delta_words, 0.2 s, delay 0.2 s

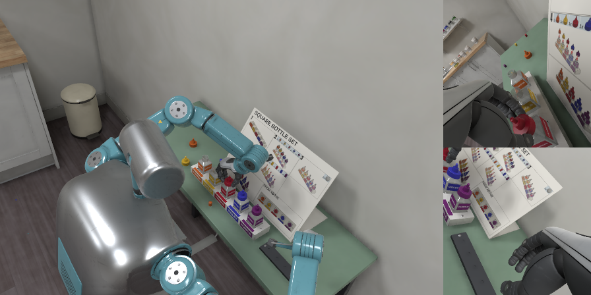R 288 939 601, 0 100 0, 52 0 86, 25, tips 15 27 124, 24 67 125, 6 66 125. L 86 988 939, 0 100 0, 73 0 -68, 26, tips 15 -27 124, 24 -68 126, 6 -67 125. Base. Camera 1092, 4 66 75, 100 -6 0

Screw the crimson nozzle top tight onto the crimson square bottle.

R right 0 open 1t500500500i500500500m500500500 L right 1 away 2 cw 48 close 16t502472490i498517494m499513495 B500500500
